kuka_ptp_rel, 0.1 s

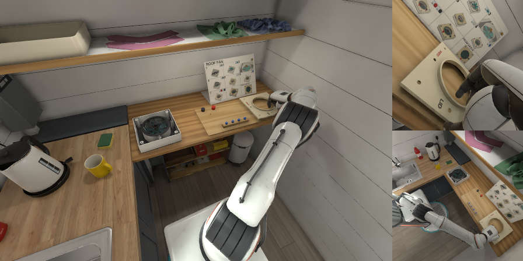R joints 62 56 56 39 47 -107, 563 -684 54, 14 -26 -96, 99 -6 16, 37, tips 21 26 177, 22 107 178, 8 62 105, -14 57 94, -30 56 84. Torso joints 558. Camera 15 121 725, 63 -27 -73, -40 -92 0

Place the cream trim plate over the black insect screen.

PTP_REL {A1 0.03, A2 0.05, A3 0.33, A4 0.45, A5 -0.25, A6 -0.43}
GRIP(36.7)
